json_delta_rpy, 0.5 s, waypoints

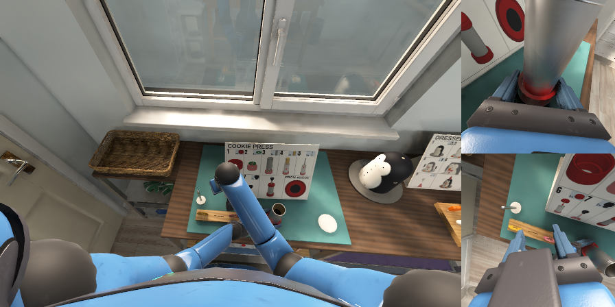R 440 66 213, 24 14 -96, 48 -88 -1, 56. L 390 -179 30, 40 -84 -37, -90 -43 0, 70. Base. Camera 103 5 932, 58 4 -81, 7 -100 0

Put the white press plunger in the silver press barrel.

{"right": {"position": {"x": 20.9, "y": 110.3, "z": -38.1}, "rotation": {"roll": 1.8, "pitch": -2.9, "yaw": 23.3}}, "left": {"position": {"x": 0.1, "y": 0.7, "z": 0.4}, "rotation": {"roll": 0.1, "pitch": 0.0, "yaw": 0.0}, "grip": 0.65}, "base": {"forward": 0.1, "left": -0.3, "turn_left": 0.0}}
